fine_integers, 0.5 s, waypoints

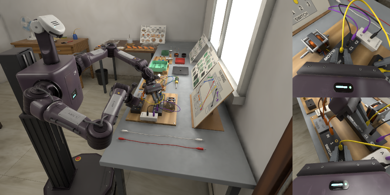R 474 115 54, 42 57 -71, 80 -60 0, 17. L 602 136 56, 31 -63 -71, -90 -44 0, 17. Base. Camera 515 -828 657, 1 86 -50, 100 -2 -1
47370,11502,5395,-23401,-11790,-9743,1682,60221,13599,5632,21911,-13601,9076,1682,0,0,0

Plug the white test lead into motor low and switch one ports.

42881,5733,16144,-23352,-11981,-9841,1682,58410,17187,14089,21919,-13548,9006,1681,-1,8,3
